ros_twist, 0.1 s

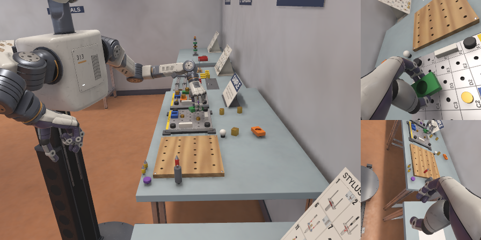R 295 -381 255, 0 1 -100, 26 97 1, 39, tips 15 20 124, 24 74 126, 6 74 125, -10 40 66, -22 39 59. L 410 468 72, 1 0 -100, -58 81 -1, 35, tips 15 -23 124, 23 -73 125, 6 -73 125, -10 -42 56, -22 -42 51. Base. Camera 792 -872 589, -31 87 -39, 95 31 -5

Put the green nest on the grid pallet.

right_twist: {linear: {x: 0.000, y: 0.000, z: 0.000}, angular: {x: 0.00, y: 0.00, z: 0.00}}
right_gripper: {position: 0.040}
right_thumb: {thumb_x: 0.000, thumb_y: 0.000, thumb_z: 0.000}
right_index: {index_x: 0.000, index_y: 0.000, index_z: 0.000}
right_middle: {middle_x: 0.000, middle_y: 0.000, middle_z: 0.000}
right_ring: {ring_x: 0.000, ring_y: 0.000, ring_z: 0.000}
right_little: {little_x: 0.000, little_y: 0.000, little_z: 0.000}
left_twist: {linear: {x: -0.163, y: 0.168, z: -0.016}, angular: {x: -0.01, y: -0.01, z: -0.59}}
left_gripper: {position: 0.020}
left_thumb: {thumb_x: 0.000, thumb_y: 0.000, thumb_z: 0.000}
left_index: {index_x: 0.000, index_y: 0.000, index_z: 0.000}
left_middle: {middle_x: 0.000, middle_y: 0.000, middle_z: 0.000}
left_ring: {ring_x: 0.000, ring_y: 0.000, ring_z: 0.000}
left_little: {little_x: 0.000, little_y: 0.000, little_z: 0.000}
cmd_vel: {linear: {x: 0.000, y: 0.000}, angular: {z: 0.00}}
